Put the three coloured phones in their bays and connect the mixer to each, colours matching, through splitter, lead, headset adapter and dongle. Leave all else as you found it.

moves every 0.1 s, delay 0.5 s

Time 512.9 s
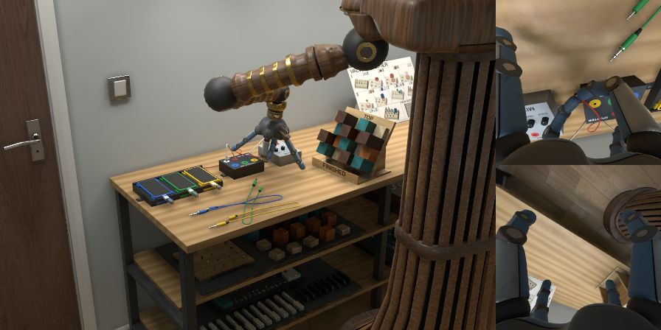C523 R721666810500600500407500462195t500390679i609500679m500609679r391500679e800606742 L517725782486599505468500405003t500510662i639500664m500488662r360500663e479631688

hold
hold
Lr501500500
Li499500501r501500501
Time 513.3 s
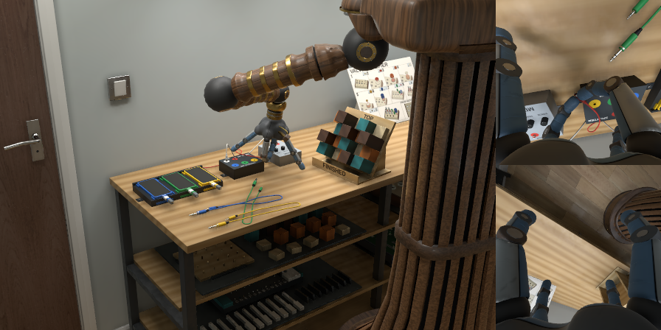C523 R721666810500600500407500462195t500390679i609500679m500609679r391500679e800606742 L517725782486599505468500405003t500510662i639500664m500488662r360500663e479631688

Li498500501r502500501
Li497500502r506500504
Li497500502r505500504
Lt500497499i493500505m500504498
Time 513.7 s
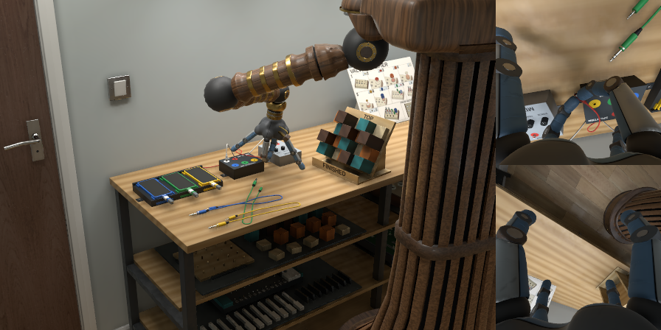C523 R721666810500600500407500462195t500390679i609500679m500609679r391500679e800606742 L517725782486599505468500405003t500510662i639500664m500488662r360500663e479631688

hold
Lt500498499i495500503m500503498
L500501499i499500500r498500498
L500503499m500503498r497500498
